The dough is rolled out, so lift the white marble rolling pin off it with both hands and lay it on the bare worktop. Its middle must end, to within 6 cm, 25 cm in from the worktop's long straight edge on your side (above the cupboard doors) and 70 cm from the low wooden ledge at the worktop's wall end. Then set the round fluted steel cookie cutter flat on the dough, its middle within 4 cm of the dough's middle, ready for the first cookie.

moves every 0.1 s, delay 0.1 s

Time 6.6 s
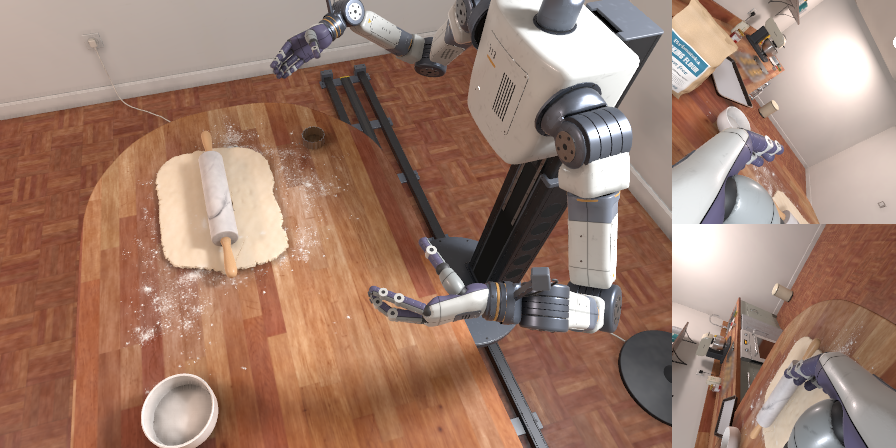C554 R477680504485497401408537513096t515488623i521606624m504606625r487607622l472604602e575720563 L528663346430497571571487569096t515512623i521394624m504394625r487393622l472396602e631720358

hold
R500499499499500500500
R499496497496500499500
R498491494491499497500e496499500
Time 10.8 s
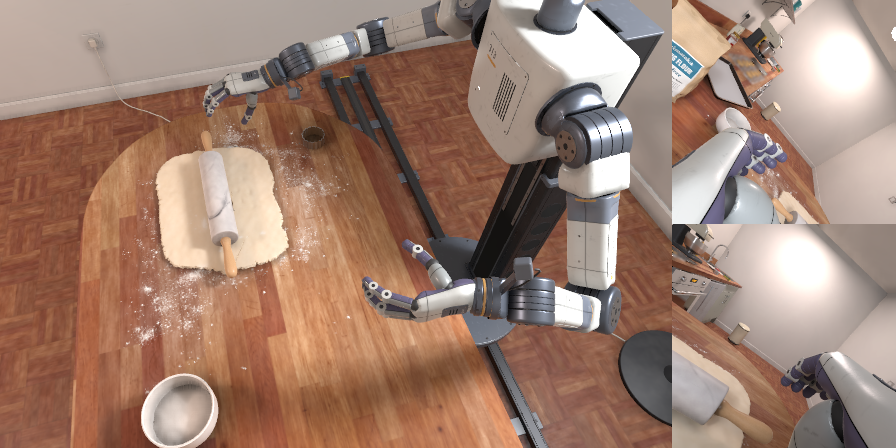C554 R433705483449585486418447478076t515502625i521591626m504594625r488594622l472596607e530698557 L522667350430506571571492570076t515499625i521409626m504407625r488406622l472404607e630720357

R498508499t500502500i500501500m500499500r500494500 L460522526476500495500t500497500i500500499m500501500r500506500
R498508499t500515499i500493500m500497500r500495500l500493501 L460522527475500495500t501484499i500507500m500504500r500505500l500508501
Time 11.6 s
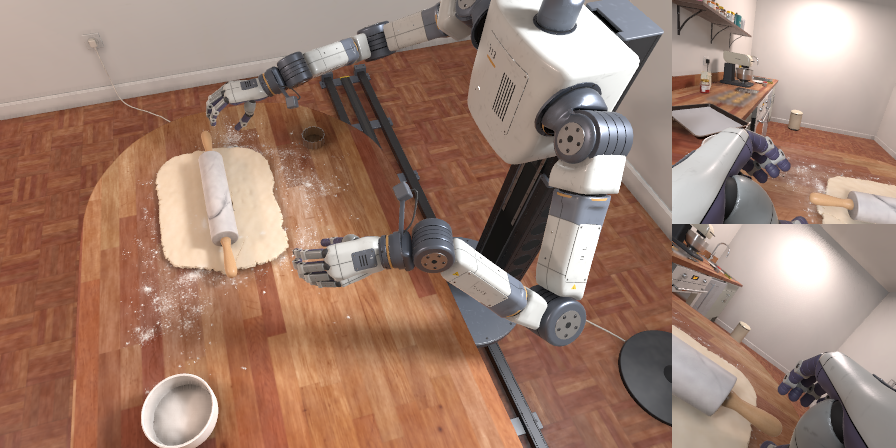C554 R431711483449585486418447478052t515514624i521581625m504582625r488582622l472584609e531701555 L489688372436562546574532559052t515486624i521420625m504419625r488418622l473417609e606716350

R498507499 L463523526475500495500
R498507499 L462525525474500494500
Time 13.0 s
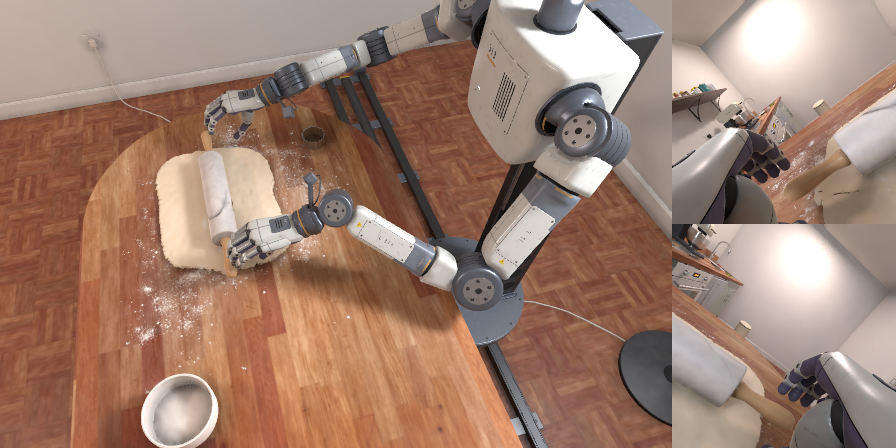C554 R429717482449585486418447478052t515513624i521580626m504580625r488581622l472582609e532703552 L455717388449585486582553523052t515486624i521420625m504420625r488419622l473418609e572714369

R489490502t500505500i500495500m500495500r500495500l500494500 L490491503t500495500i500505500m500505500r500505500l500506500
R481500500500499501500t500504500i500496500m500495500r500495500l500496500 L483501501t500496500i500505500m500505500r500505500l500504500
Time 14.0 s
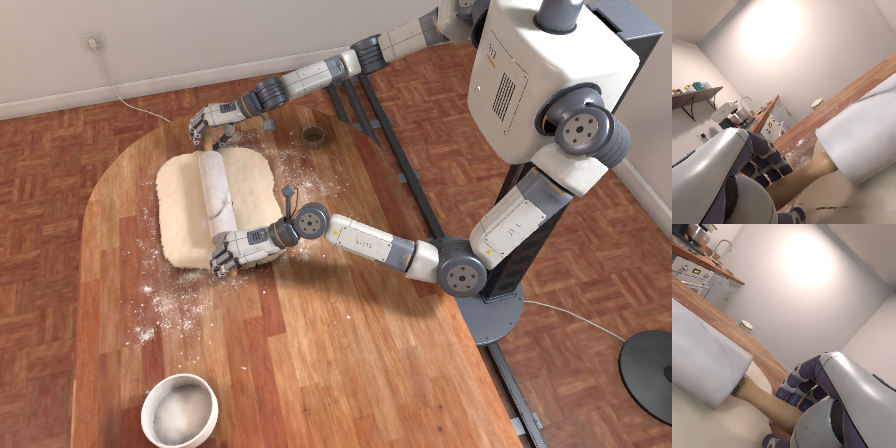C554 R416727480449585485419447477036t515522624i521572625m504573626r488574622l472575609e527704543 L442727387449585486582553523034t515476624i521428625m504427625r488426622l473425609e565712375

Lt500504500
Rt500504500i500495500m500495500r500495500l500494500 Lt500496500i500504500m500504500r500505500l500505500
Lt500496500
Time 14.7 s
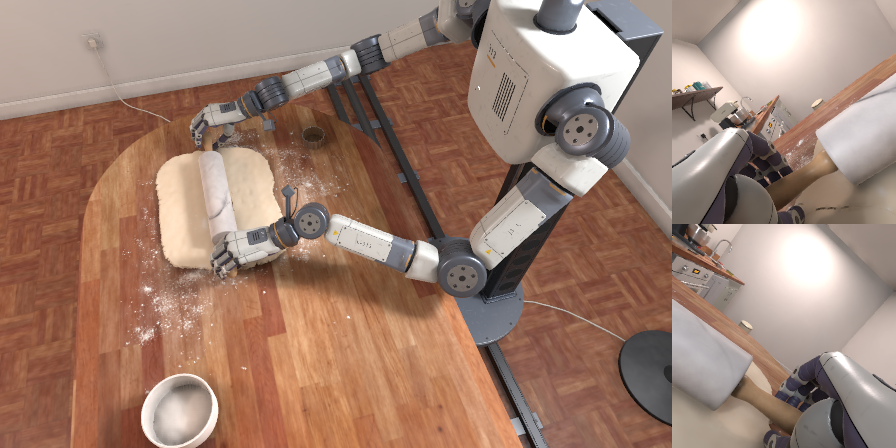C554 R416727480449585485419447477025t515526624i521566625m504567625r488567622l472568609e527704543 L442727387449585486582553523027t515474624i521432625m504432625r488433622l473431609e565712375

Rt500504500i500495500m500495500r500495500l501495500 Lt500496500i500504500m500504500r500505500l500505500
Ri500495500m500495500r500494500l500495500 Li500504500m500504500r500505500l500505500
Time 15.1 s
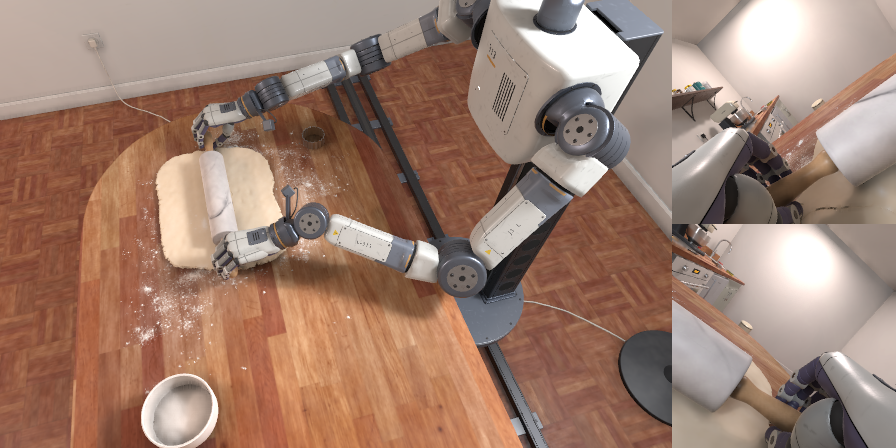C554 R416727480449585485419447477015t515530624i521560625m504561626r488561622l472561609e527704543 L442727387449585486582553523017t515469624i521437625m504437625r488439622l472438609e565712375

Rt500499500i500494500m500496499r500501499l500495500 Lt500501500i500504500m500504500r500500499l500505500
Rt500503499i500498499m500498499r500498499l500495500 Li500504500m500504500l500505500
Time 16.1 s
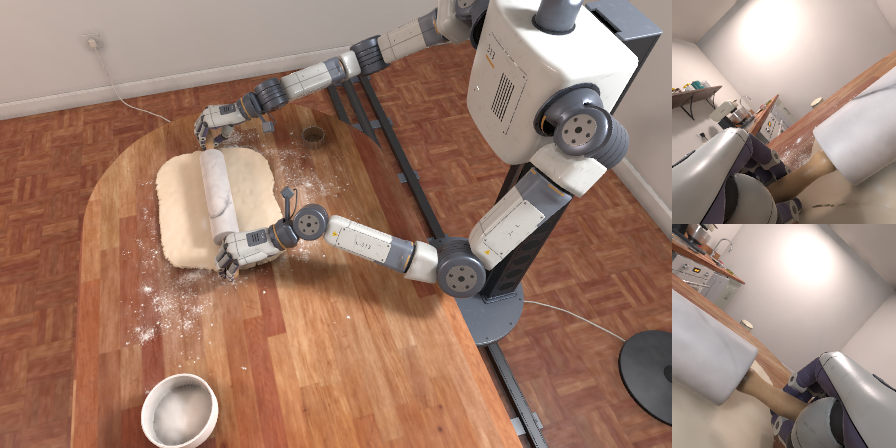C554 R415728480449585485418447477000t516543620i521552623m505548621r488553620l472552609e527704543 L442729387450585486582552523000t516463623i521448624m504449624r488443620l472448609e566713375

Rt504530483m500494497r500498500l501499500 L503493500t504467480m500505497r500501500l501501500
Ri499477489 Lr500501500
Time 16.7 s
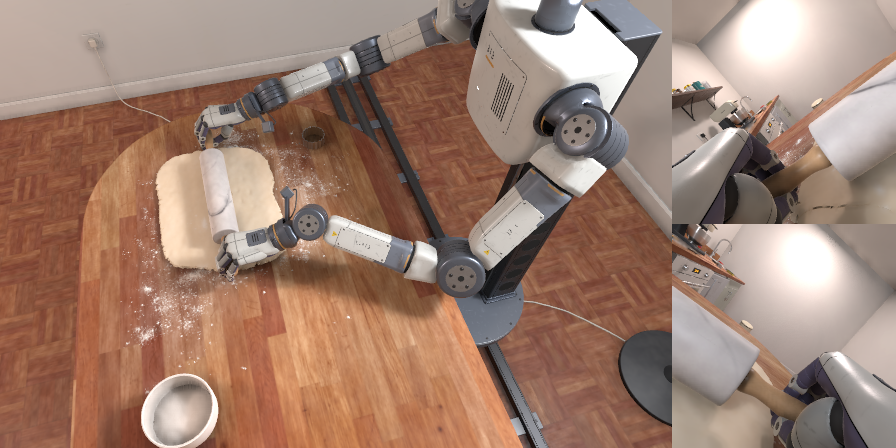C554 R415728480449585485418447477000t516542621i520552624m504546621r488551620l472550609e527704543 L441728387449585486582553523000t516458621i520448624m505453622r488446619l472449609e566713375

R505473500 L505472498e496491490
R507468498 L507467497e497492490
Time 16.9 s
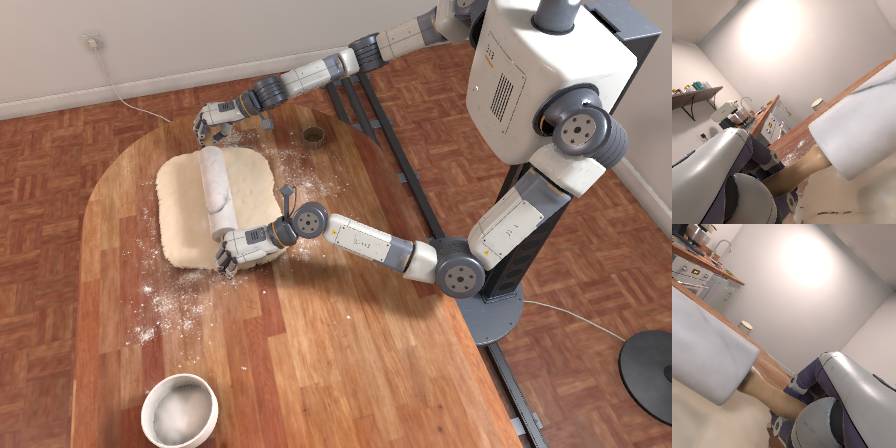C554 R415725480449585485419447477000t516542621i520552624m504546621r488551619l471550608e526702544 L441725387449585486582553523000t516458621i520448624m505453622r488446619l472449609e565712374

R507469497 L507469496e498493491
R507476497t504530484m501494497l502499500 L507476496e499494492
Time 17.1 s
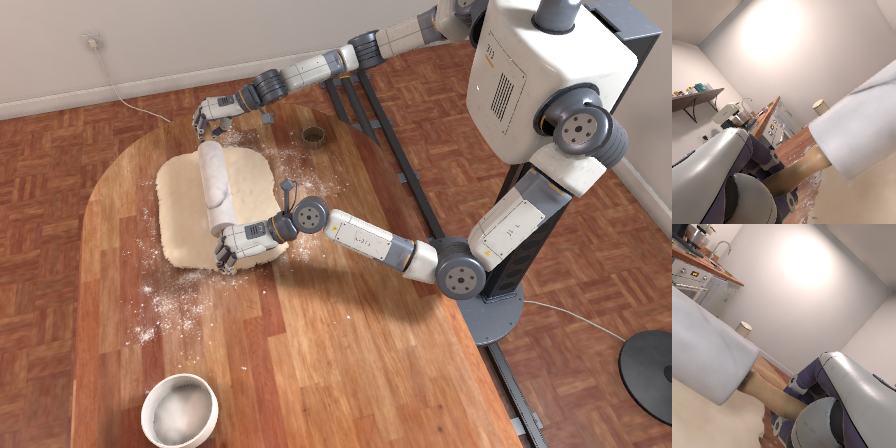C554 R416719479449585485419447477000t516542621i520552624m504546621r488551619l471550608e525700545 L442720386449585486582553523000t516458621i520448624m505453622r488446619l472449609e564710372

L505487497e500497495
R503493500 Le500499498
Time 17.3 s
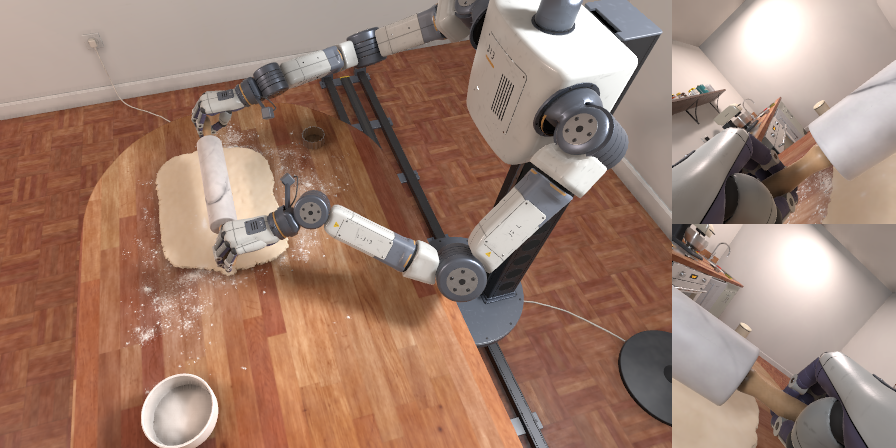C554 R417714478449585485419447477000t516542621i520552624m504546621r488551619l471550609e524699546 L443715385449585486582553523000t516458621i520448624m505453622r488446619l472449609e564709370

hold
hold
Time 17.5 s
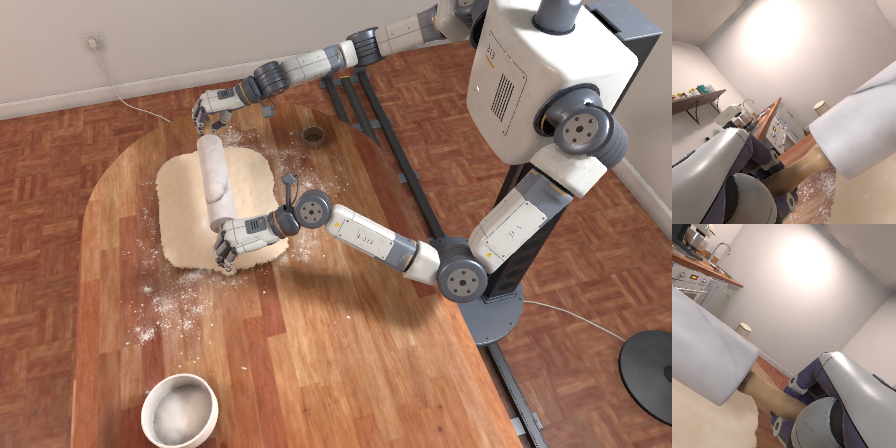C554 R417714478449585485419447477000t516542621i520552624m504546622r488551619l471550609e524699546 L443714385449585486582553523000t516458621i520448624m505453622r488446619l472449609e564709370

R509496493 L512495492500499500500
R516496483500499500500 L521495483
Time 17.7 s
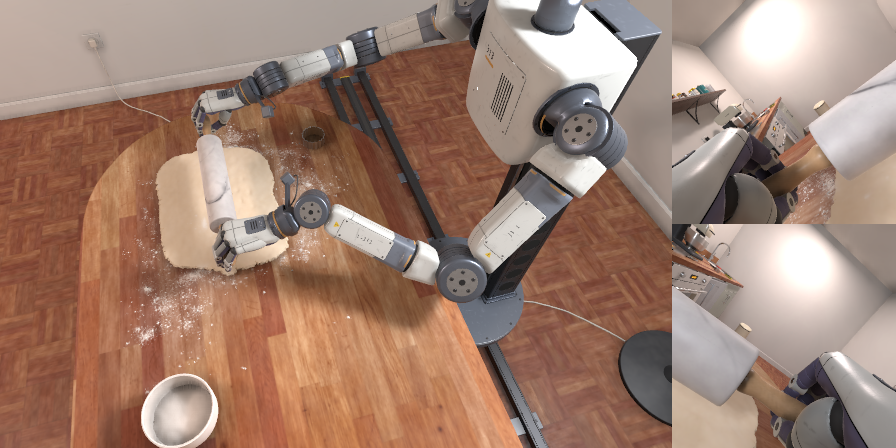C554 R417714478449585485418447477000t516542621i520552624m504546622r488551619l471550609e524699546 L443715385449585486582553523000t516458621i520448624m505453622r488446619l472449609e564709371

R523496472501497500500 L531496473500498499500
R526495466501497499500t503530484m501494496r501498499l503499499 L537496468501497499500e529504474
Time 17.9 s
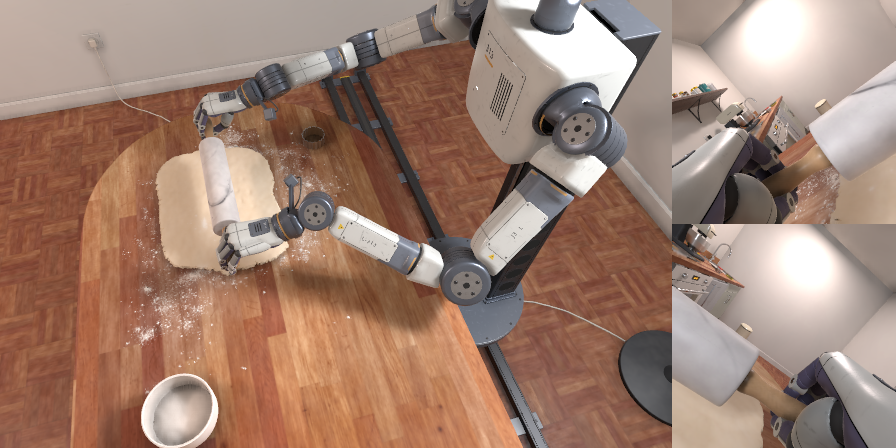C554 R419715475449585484419447477000t515542621i520551624m504546622r488551619l471550609e524700544 L446714382449585485582553523000t516458621i520448624m505453622r488446619l472449609e567710368

R528496461501496499500 L541497464500495499500e534503472
R528496461500495499500 L543497464500495499500e536502473
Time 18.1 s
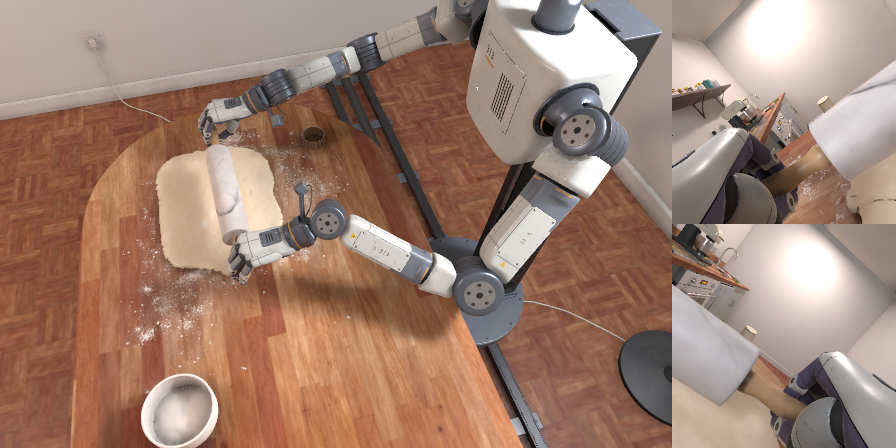C554 R425715465450585484419448474000t515542621i520551624m503546621r488550619l472549609e524703540 L455715373450585484581552526000t516458621i520448624m505453622r488446619l472449609e577711360

R528497460500495499500 L544497464501495499500e538500474
R528497459501495499500 L544497465501495499500r500501500l499500500e539498474
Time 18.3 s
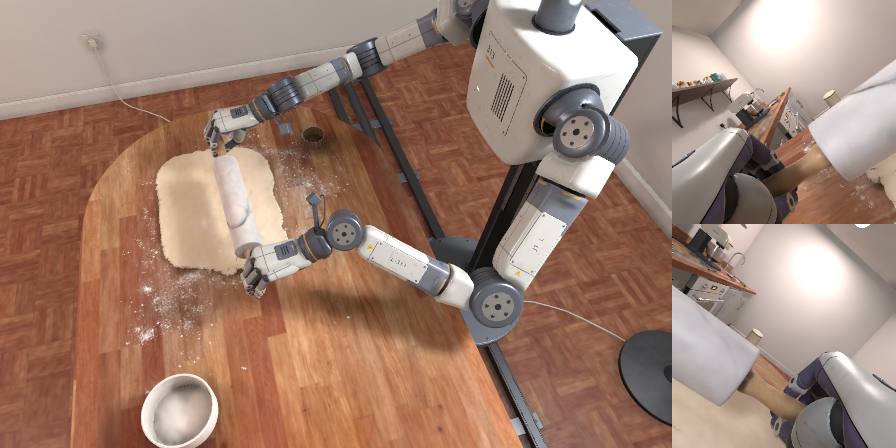C554 R431715456452586482420448471000t515542621i520551624m503546621r488550619l472549608e524705536 L464715366451586482581552529000t516458621i520448624m505453622r488446619l472449609e585712354

R527496459501495499500 L544497465500495498500e539495476
R527496458501494499500t503529485m502494496 L545497465500494498500l501500500e540493477
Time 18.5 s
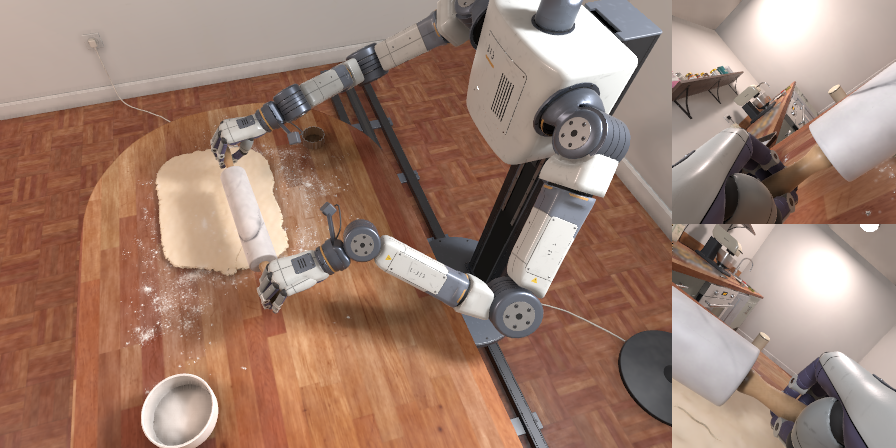C554 R435715450453586481420449468000t515542621i520551624m503546621r488550619l472550608e524705534 L470715360452586481580551532000t516458621i520448624m505453622r488446619l472449609e589712352

R527496458501494499500 L545496466501494499500e541490478
R526497459501494499500 L544496466501494499500e541488479
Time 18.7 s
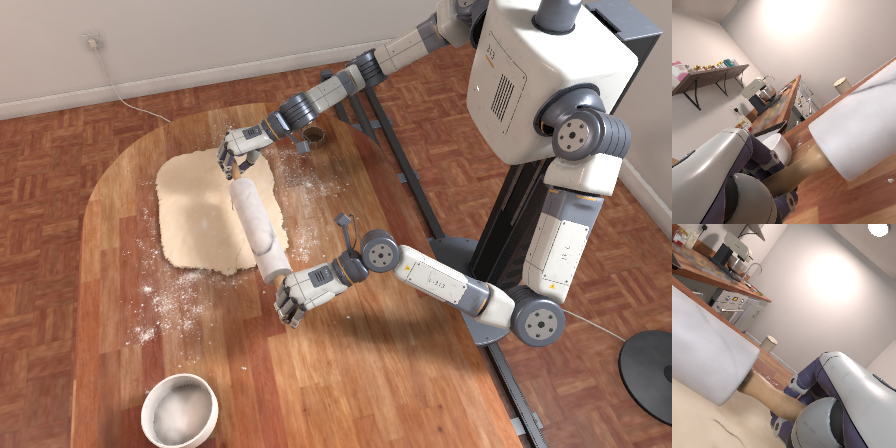C554 R440715440454586479421450465000t515542621i520551624m503545621r488550619l472549608e524707529 L479715352454586479579550535000t516458621i520448624m505453622r488447619l471449609e598711347

R526497459501494499500 L544496467501494498500e541484481
R526497458501494499500 L544497467501494498500e542481482
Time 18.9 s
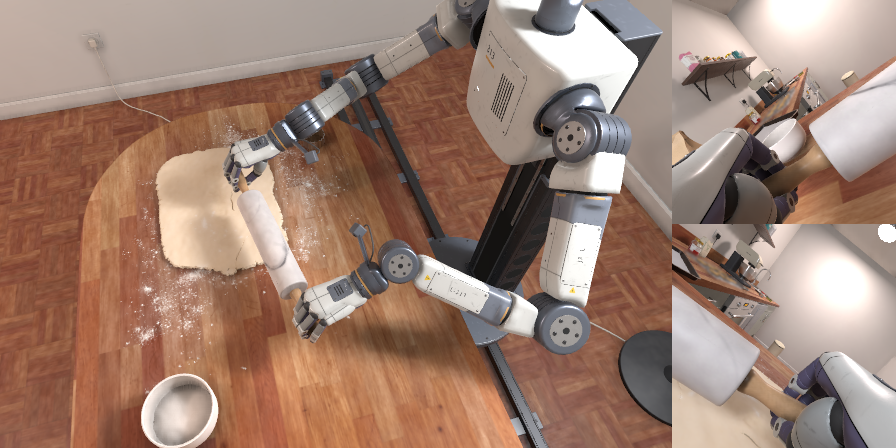C554 R445716431456587478422451461000t515542621i520551624m503545621r488550619l472549608e523707523 L488716345455587478578550539000t516458621i520448624m505453622r488447619l472449609e607708343

R527496457501494499500 L544497467500494498500e543478483
R527497458501494499500t502529486i499479489m502493496r500498499l502500500 L544497467500494498500e543475484
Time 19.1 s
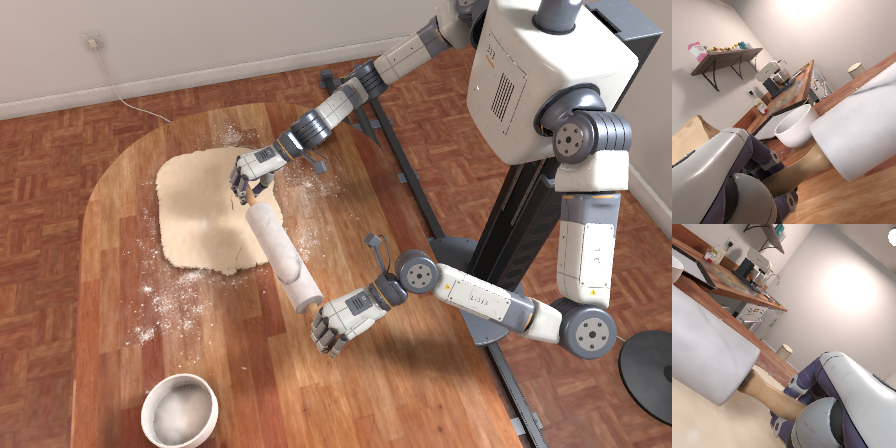C554 R450716422458587476424452457000t515542621i520551624m503545621r488550619l472549608e523708517 L497716337458588477577548543000t516458621i520448624m505453622r488447619l472449609e616705339

R528496457501494499500 L544497467501494499500e543471486
R528497457501494499500 L544497467501494499500e543469489
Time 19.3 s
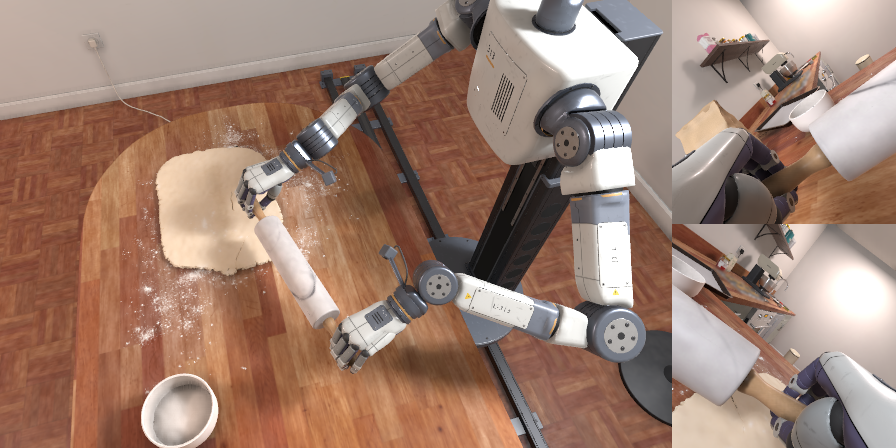C554 R455716412459588475425452454000t515542621i520551624m503545621r488550619l472549608e523708511 L506716330460588475575547546000t516458621i520448624m505453622r488447619l472449609e625700336

R528496457501494499500 L543496467501494499500e540469493
R529497457500495499500 L542495467501495499500
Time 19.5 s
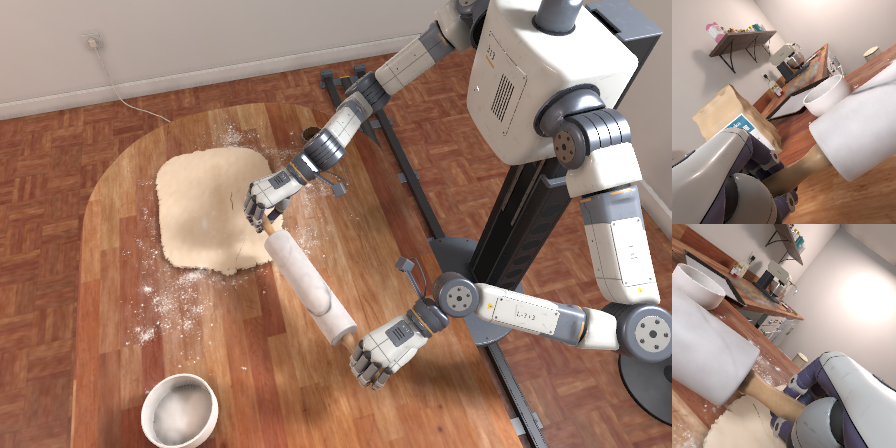C554 R462717400462589474427454449000t515542622i520551624m503545621r488550619l472550609e524707500 L517717321462589474573546550000t516458621i520448624m505453622r488447619l472449609e639691333

R530500457500495499500m502492494l502499499e506495467 L542498466500495499500t505467481r500501500l499501500
R530505458501495499500e499487472 L541503467500495499500
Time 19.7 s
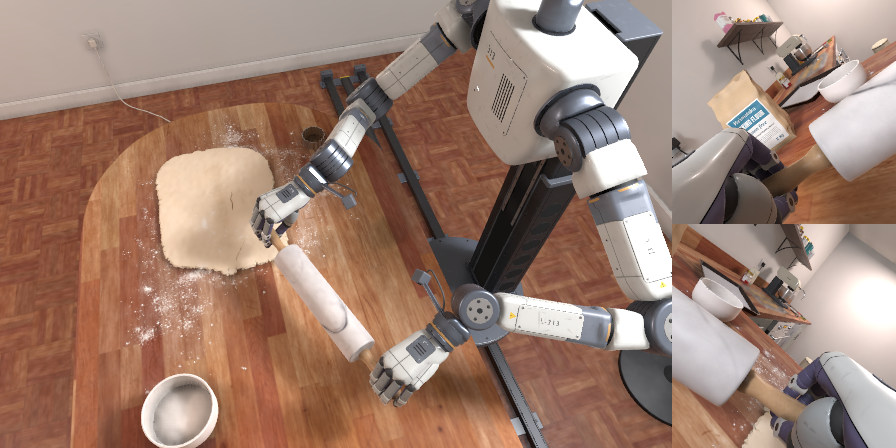C554 R466717393463589473428454447000t515542622i520551624m503545621r488550619l472550609e525707496 L524717315463589474572545553000t516458621i520448624m505453622r488447619l472449609e643688333

R526514463501496500500e493482479 L535513472500495499500l501501500
R520523472500497500500e491482485 L528522479500496499500
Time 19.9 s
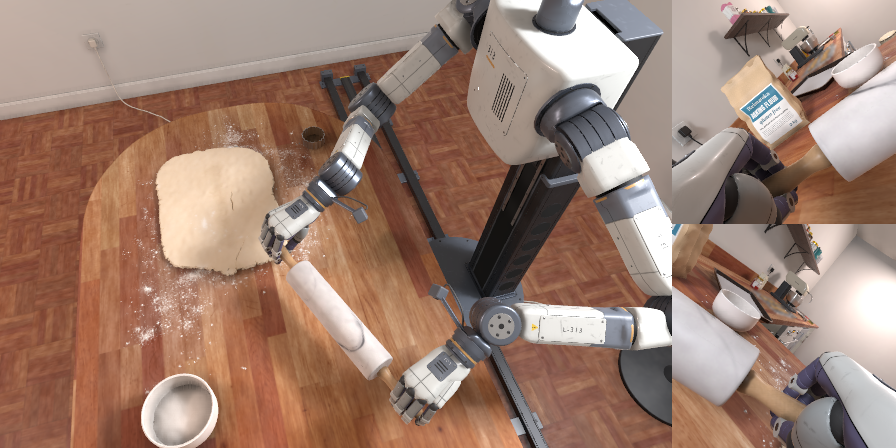C554 R472718383465589472430455444000t515542622i520551624m504545621r488550619l472550608e525705490 L532719308465589473570545555000t516458621i520448624m505453622r488447620l471450610e650686335

R512524485500498499500e493487492 L517523489
R506519494e495491496 L508518496
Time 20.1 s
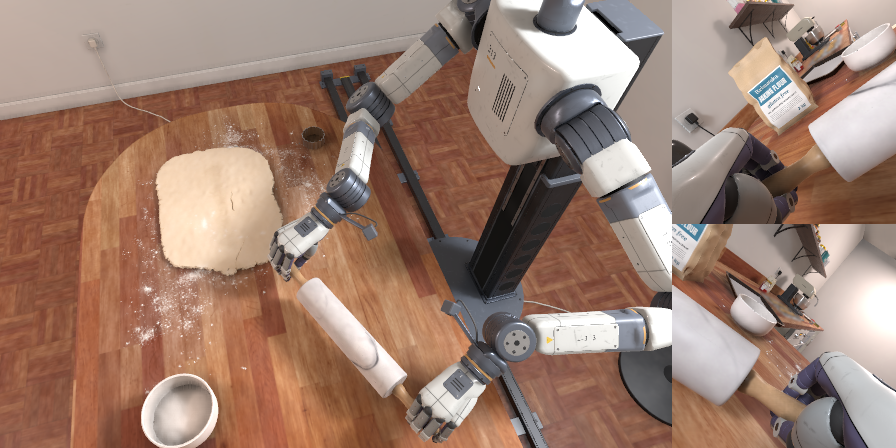C554 R477724376466590472431455443000t515542622i520551624m504545621r488550619l471550608e523701487 L538724302466590472569544558000t516458621i520448624m505453622r488447620l472450610e655688339

R503512500e496494499 L502511500
R503507502e497496500 L502507501
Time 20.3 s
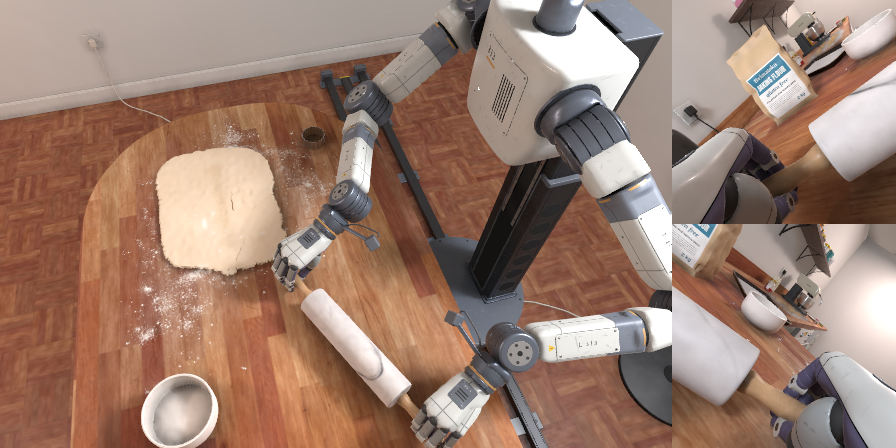C554 R477729374467590471431456442000t515542622i520551624m504545621r488550619l471550608e523700486 L540729301466590472569544558000t516458621i520448624m505453622r488447620l472450610e656691341

R502501502e498497500 L501501502
hold
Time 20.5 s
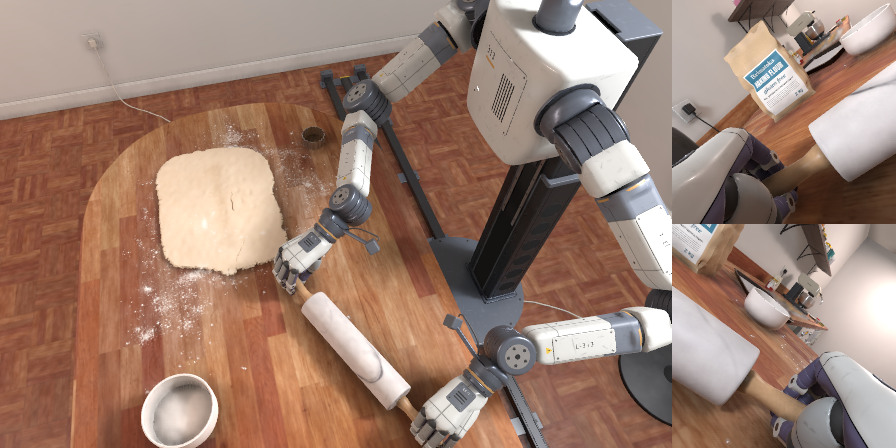C554 R478732374467590471431456442000t515542622i520551624m504545621r488550619l471550608e522699486 L540732300466590471569544558000t516458621i520448624m505453622r488447620l472450610e655693342

hold
R501500501t501521490i499484492m501494496r500498499l502499500 L501500501t504475487i499517492m500503498r500501500
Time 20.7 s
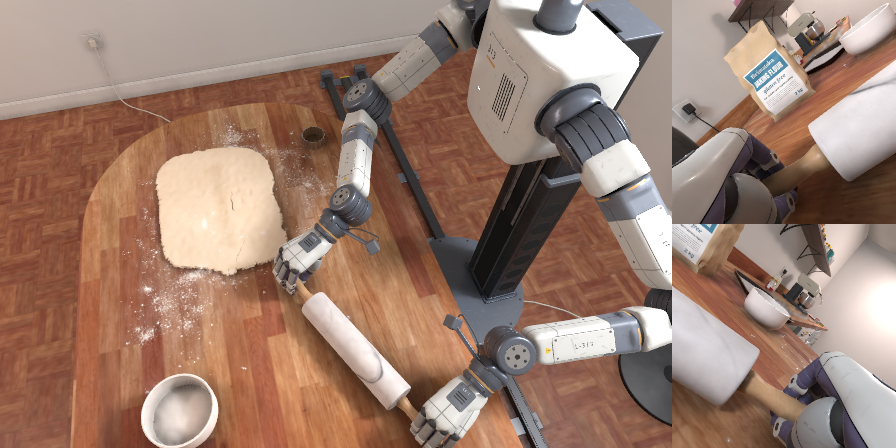C554 R478732374467590471431456442000t515542622i520551624m504545621r488550619l471550608e522699486 L540732300466590471569544558000t516458621i520448624m505453622r488447620l472450610e655693342

Rt500507497i500494498m501498499r500499500l501500500 Lt501491497i500506498m500501500
Rt500499500i500501500m500501500r500501500l500501500 Lt500501500i500499500m500499500r500499500l500499500
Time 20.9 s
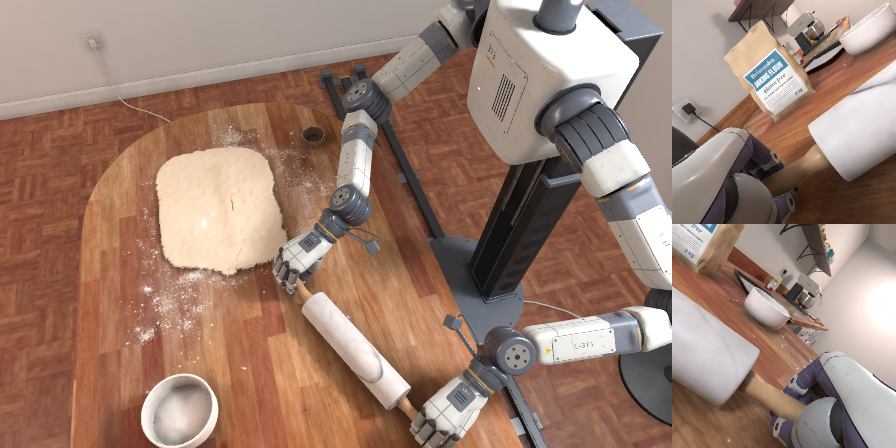C554 R478732374467590471431456442000t515542621i521551624m504545621r488550619l471550608e522699486 L540732300466590471569544558000t516458621i521448624m505453622r488447620l472450610e655693342

Rt499496501i499503500m499502500r500503500l499502500 Lt500504500i499498500m500497500r500496500l500497500
Rt499495501i500504500m499504500r500505500l500504500 Lt500505500i499496499m500495499r500495500l501496500
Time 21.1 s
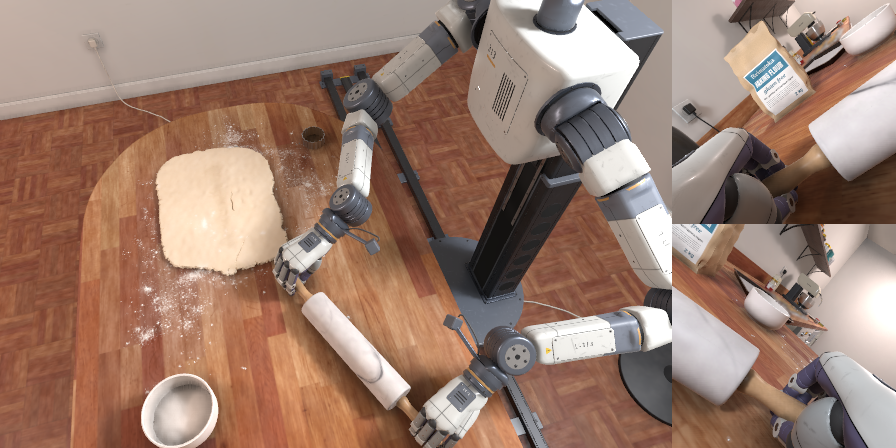C554 R478732374466590471431456442000t516542621i521554625m505547621r488551619l471550608e522699486 L540732300466590471569545558000t516458621i521445625m505452622r488447620l472449610e655693342

R501500501t499488502i500508500m498512501r500507500l500514501 L501499502t499511503i500493500m500488502r500492501l501484500
Rt499484503i500509500m499515502r500510501l503516500 Lt499514504i500491501m500485503r500493501
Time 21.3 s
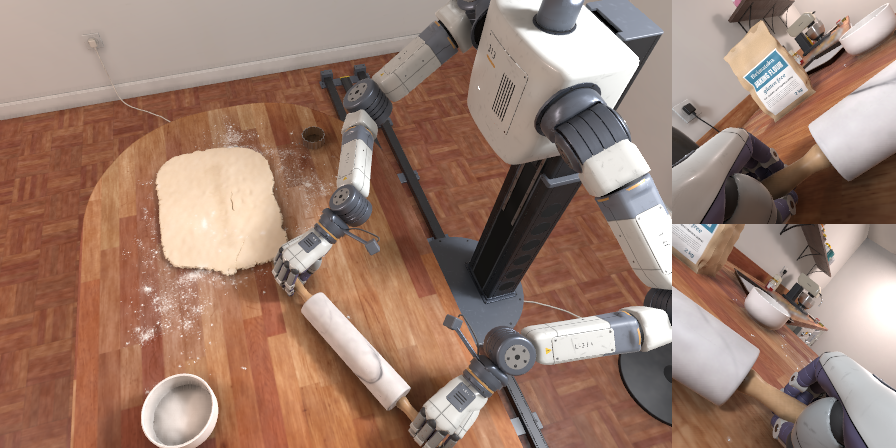C554 R478732374466590471431456442000t515542621i521556625m504549621r488554619l470552608e522699486 L540732300466590471569544558000t516459620i520444624m505450622r488444620l472447610e655693342

Rt500482504i500506501m499516503r500512502l503512500 Lt499516504i501495501l501488500
R500503501501500500500t500483504i500502501m501507503r500506502l502504500 Lt499515503m500496501r499498501l501497499
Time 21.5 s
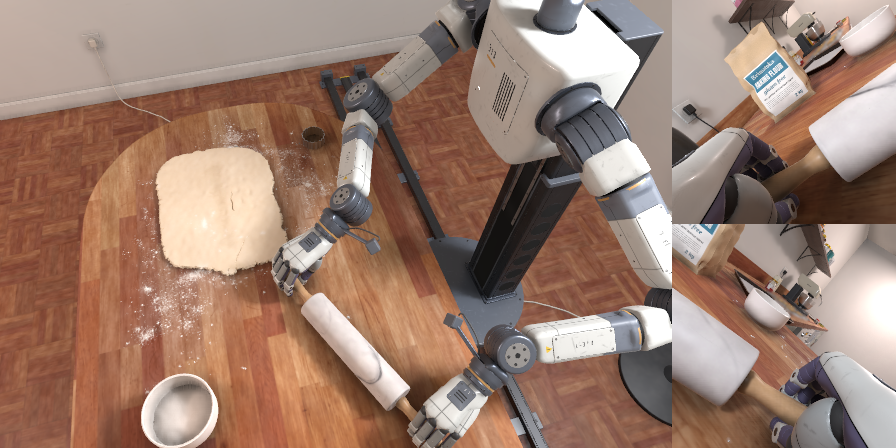C554 R478731374466590471431455442008t515537621i521561625m503558622r488559620l471563609e522699486 L540731301466589471569545557009t516464622i521439625m505440624r488439621l472436610e655693342

Rt500483504m501500502r500501501l500500501 Lt499515503r499499501l500501499
Rt500483503 Lt499515503
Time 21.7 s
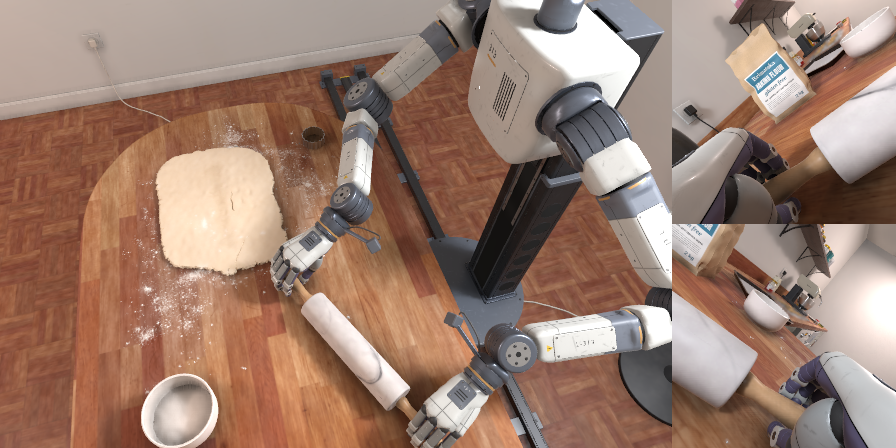C554 R478731374466589471432455442016t515533623i521564625m503566625r488566621l473567609e522698486 L540731301466589471569545557016t516467623i521437625m505436625r488437621l473432610e655692342

Rt500483503l500499500 Lt499516503l500501500
Rt500483502 Lt499516503
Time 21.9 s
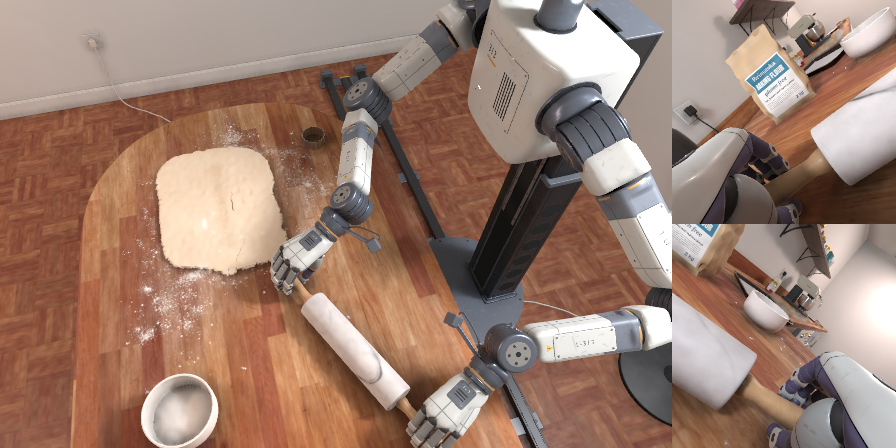C554 R478730374466589471432455442017t515532623i521563626m504564626r488564622l472567610e522698486 L540730301466589471568545557017t515469623i521437625m505436625r487437622l472434609e655692341

Rt500482502
Rt500482502 Lt499516502
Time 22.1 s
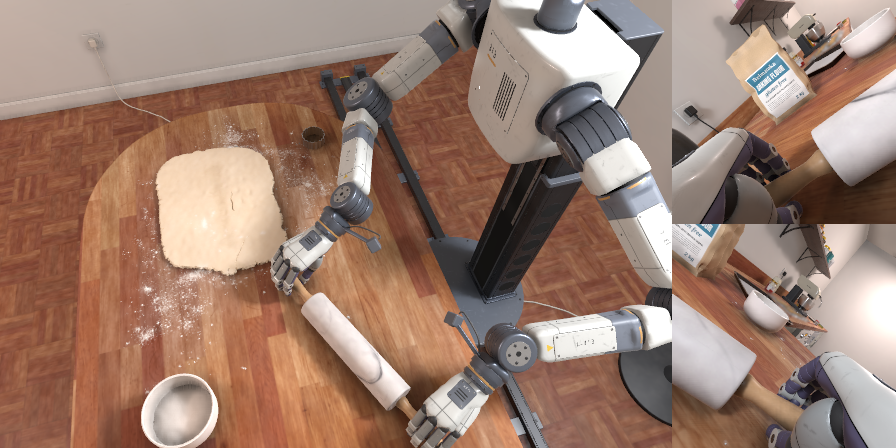C554 R478730374466589471432455442017t515531624i521563626m504563626r488564622l472566609e522698486 L540730301466589471568545557018t515470624i521437625m505436625r487437622l473434609e655692341

Rt500474501i500507500m500507500r500507500l500507500 Lt499524501i500492500m499493500r500492500l500492500
R499508501t500460498i500519500m500519500r500519500l499518500 L502508498t500539498i500480500m499483500r500482500l499481500
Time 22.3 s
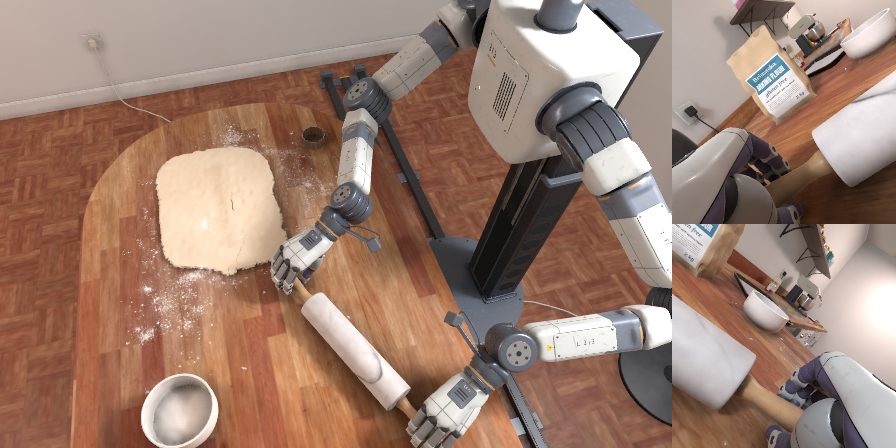C554 R478730374466589471432455442019t515529624i521564626m504563626r488565622l472566609e522698486 L540730301466589471568545557019t515471624i521437625m505436625r487436622l473434609e655692341

R498508502t501446493i500529500m500525500r500527500l499526498e496496503 L503508497t501543496i500480500m500482500r501484500l499481500
R498510503t502445492i500527500m500527500r500522501l499523496e494494504 L504509497t501542495m500486500r500487500l500488500
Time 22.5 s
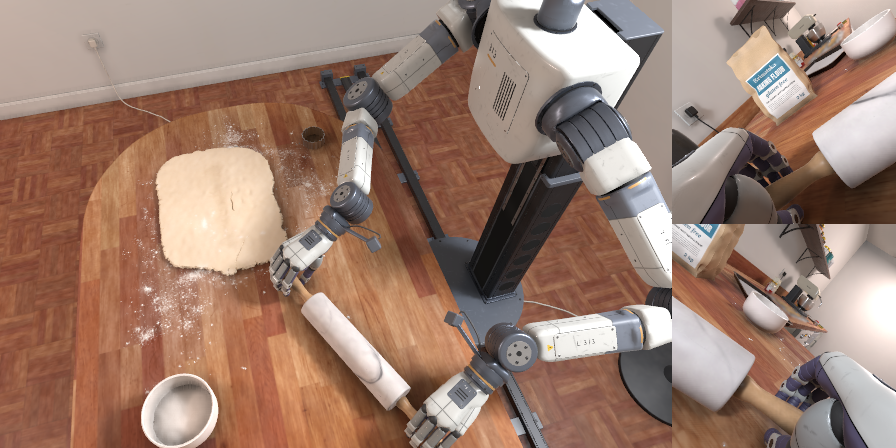C554 R478730374466589470432455442031t516525624i521572626m504571626r488573622l472574610e522698485 L540730301465589471568545557032t515475624i521428625m504429625r487428622l472425609e655692341

R498513505t501450488r500516500l501514496e496497505 Lt500539494r500493500
R499516505t500454486e501505505 L504513498t498536493l501498500
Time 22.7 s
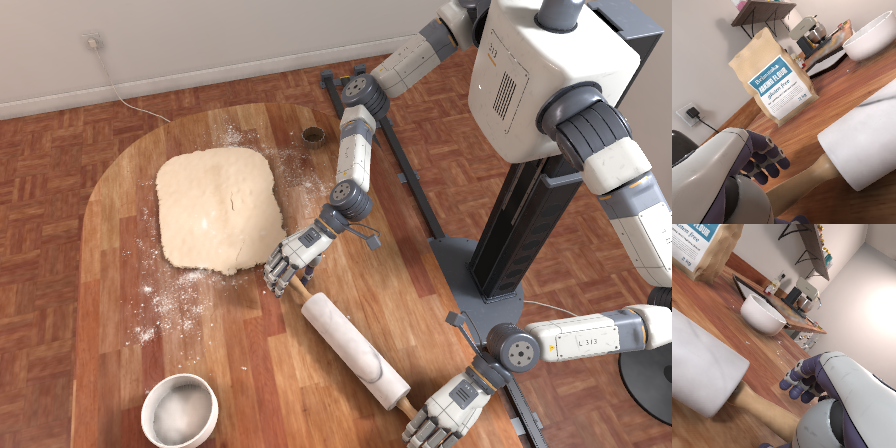C554 R478728374466589470432454442065t517510626i521592626m504589626r488591622l471592608e520695486 L540728301465589471568546557054t517486624i521416625m504417625r488419622l472414609e655691341

R499518504t499456484e504510504 L504513498t500532494
R500518504t497462484l500501500 L504513498t498527494
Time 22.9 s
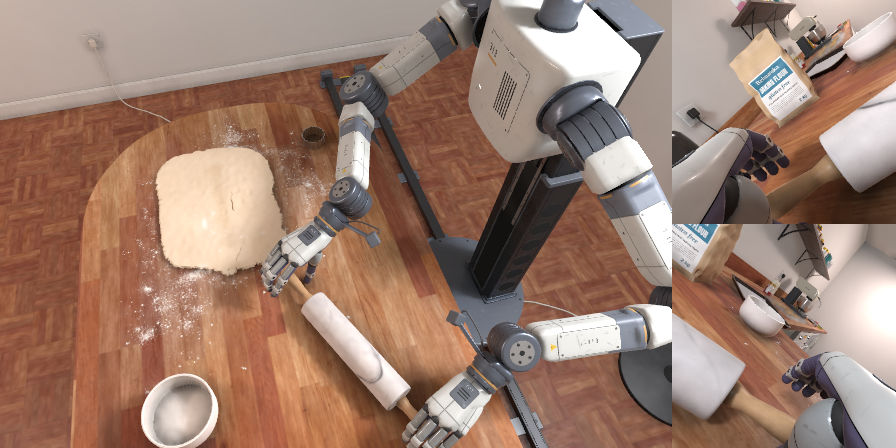C554 R478726375466589470432455442083t519500626i521598626m504598626r488597622l472598606e519694486 L540728301465589471568545557062t516491624i521415625m504415625r487415622l472413609e656690341

R500517504t496465484 L504512499t502523495
R500515504t495470485 L505510500t503519496
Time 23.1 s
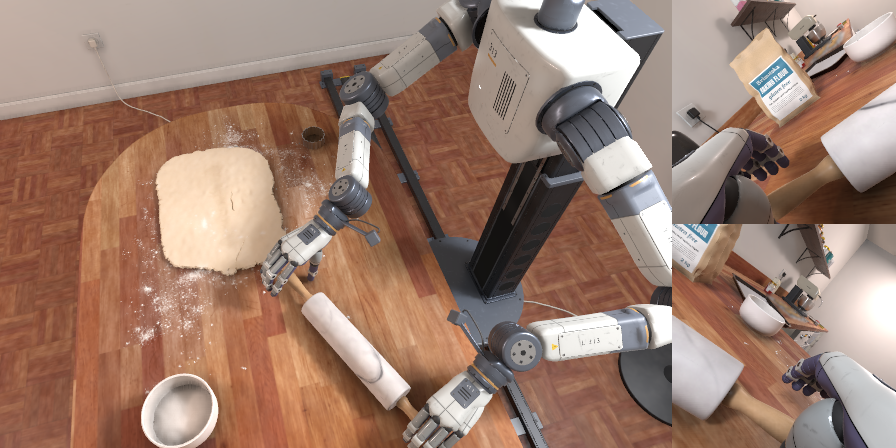C554 R478726375467590470431456442091t520492624i521598626m504598626r488598622l472599605e519695486 L541727301466589471569545557066t517495624i521415625m504415625r487415622l472412609e656690340

R501511505t495477488 L505507501t500515496
R504500508t495487492 L504505501t499510497
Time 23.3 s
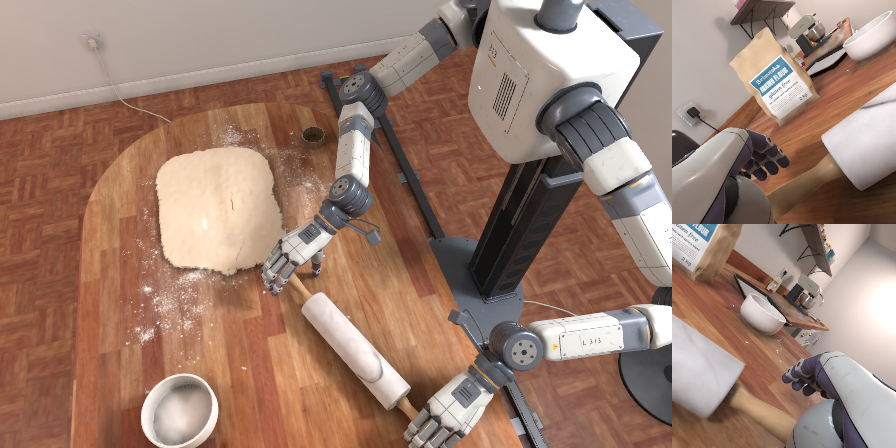C554 R478726376468590471431457442096t518477619i521598626m504598626r488598622l472599605e519695487 L541727301466590471569544557068t517498624i521415625m504415625r487415622l472412609e656690340

R507487511t495494496 L504502501t499507497
R510471515498501501500t497500500 L504498502t501505498
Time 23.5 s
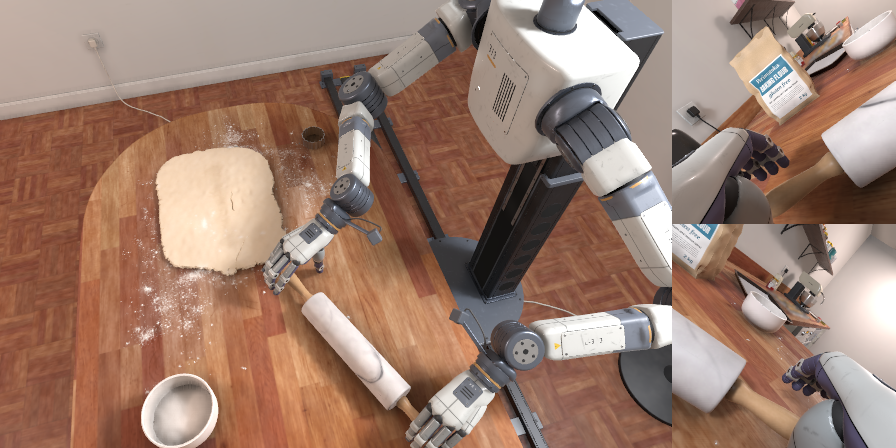C554 R480726377468591472431458441096t516473617i521598626m504598626r488598622l472599605e518695488 L542727301466590472569544558070t517500622i521415625m504415625r487415622l472412609e657690341

R513463521497503498500t500518507 L505495503t498503499
R512470534496504496500t502521508e491497529 L505492503t500496502
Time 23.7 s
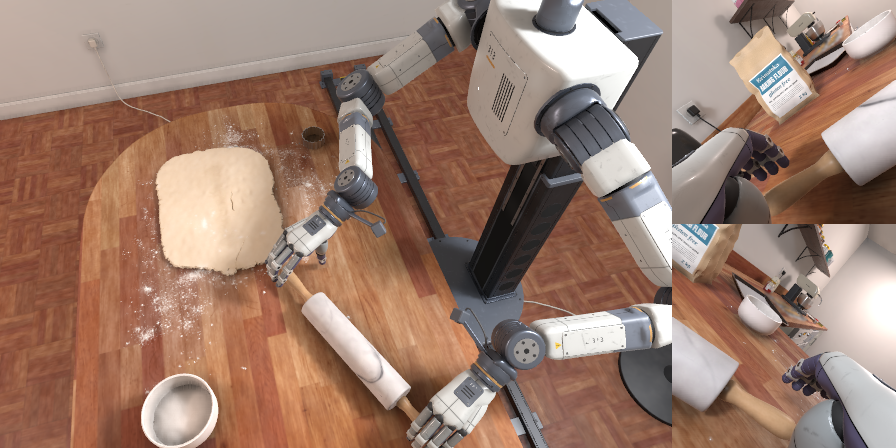C554 R481721380467590471431457442096t513473616i521598626m504598626r488598622l472599605e517695491 L543727301467590472569544558074t517504621i521415625m504415625r487415622l472412609e658689341

R507482546496505495500t501515505e492501540 L504491503t500489504
R502492553497506494500t501508502e497506546 L502490503t501489503
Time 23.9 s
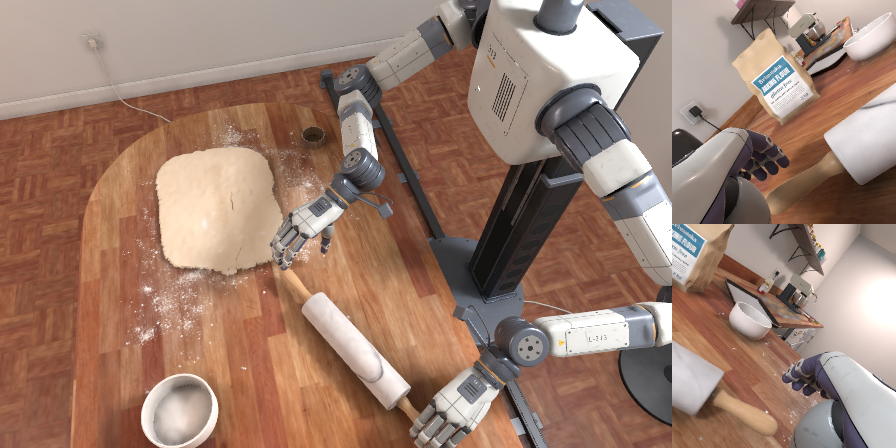C554 R485713386469590470428457446096t514487622i521598626m504598626r488598622l472599605e516695497 L544725302466590472569544558074t516504621i521415625m504415625r487415622l472412609e659689342

R500498555496506494500e501508548 L502490504t498492501
R501500555496506493500e504508550 L503490503
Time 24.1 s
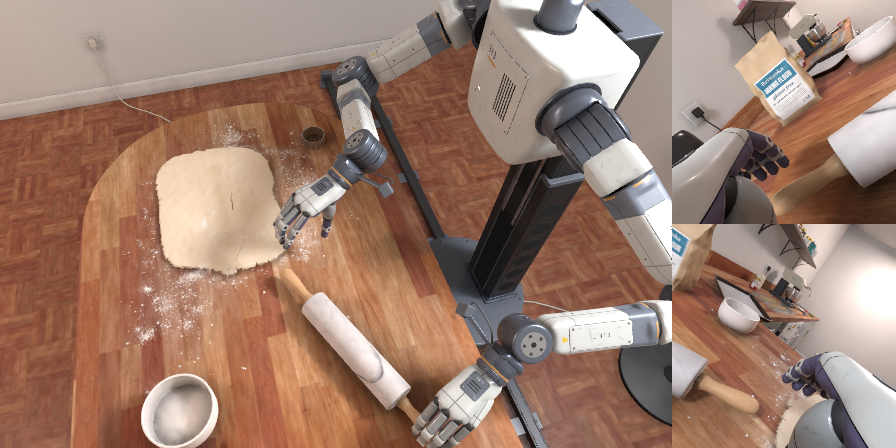C554 R485711397471590468424458450089t515494624i521598626m504598626r488598622l472599605e515696507 L544723303466590471569544558066t517496624i521415625m504415625r487415622l472412609e660688342

R501500555496507493500e506506550 L504491502499500501500
R501500555496507493500e508503551 L504491502
